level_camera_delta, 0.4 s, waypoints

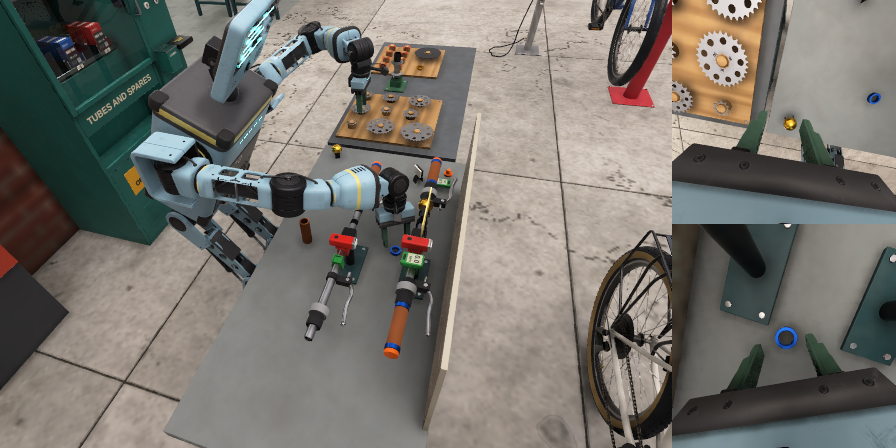R 132 943 823, 6 97 -25, -98 0 -22, 59. L 49 766 1357, 0 100 -1, -30 -1 -95, 46. Base. Camera 987, -5 72 69, 100 6 0

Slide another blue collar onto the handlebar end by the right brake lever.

R498528492500501499500 B500500500
